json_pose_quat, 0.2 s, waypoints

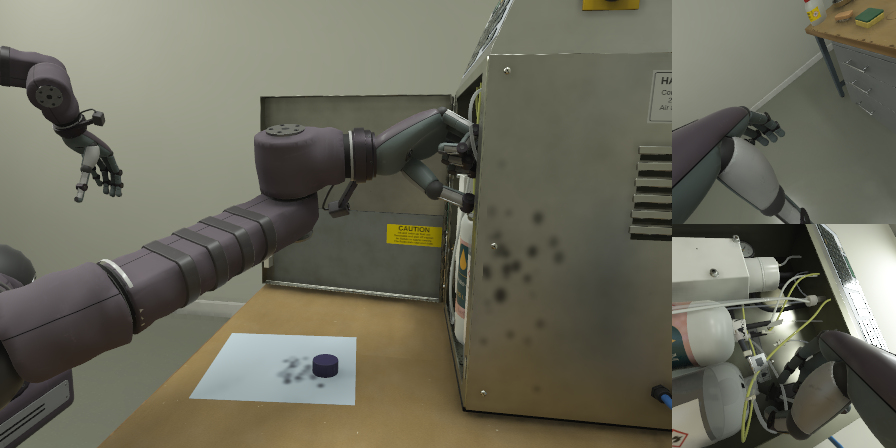R 72 -879 256, -24 -88 -41, 59 -47 66, 18, tips 15 18 140, 15 66 141, 7 35 80, -9 32 70, -22 32 63. L 482 -79 180, 0 0 -100, -100 0 0, 114, tips 15 24 137, 21 -109 141, 4 -109 141, -13 -110 136, -28 -111 118. Camera -512 -779 309, 97 15 -17, 16 -99 2
{"right": {"position": [0.072, -0.879, 0.256], "rotation": [0.471, 0.815, 0.205, -0.268], "gripper": 0.018, "thumb": [0.015, 0.018, 0.140], "index": [0.015, 0.066, 0.141], "middle": [0.007, 0.035, 0.080], "ring": [-0.009, 0.032, 0.070], "little": [-0.022, 0.032, 0.063]}, "left": {"position": [0.482, -0.079, 0.180], "rotation": [0.001, -0.707, 0.707, 0.001], "gripper": 0.114, "thumb": [0.015, 0.024, 0.137], "index": [0.021, -0.109, 0.141], "middle": [0.004, -0.109, 0.141], "ring": [-0.013, -0.110, 0.136], "little": [-0.028, -0.111, 0.118]}}

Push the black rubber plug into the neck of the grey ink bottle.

{"right": {"position": [0.073, -0.881, 0.255], "gripper": 0.013, "thumb": [0.015, 0.021, 0.140], "index": [0.015, 0.062, 0.140], "middle": [0.007, 0.035, 0.079], "little": [-0.022, 0.031, 0.063]}}
